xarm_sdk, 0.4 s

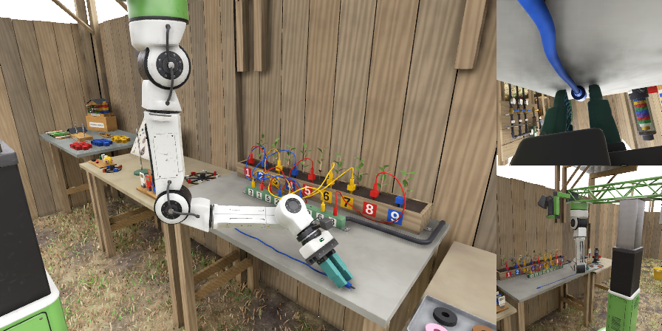R 538 -429 19, -1 -79 -61, 100 -1 0, 21. Base. Camera -93 -712 538, 68 67 -30, 70 -72 -2
arm.set_servo_cartesian([537.8, -429.1, 18.9, -179.8, 52.1, 89.8])
arm.set_gripper_position(194)
base.move(0.0, 0.0, 0.0)

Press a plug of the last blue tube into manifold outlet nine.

arm.set_servo_cartesian([537.9, -429.0, 19.1, -179.8, 52.1, 89.8])
arm.set_gripper_position(4)
base.move(0.0, 0.1, 0.0)
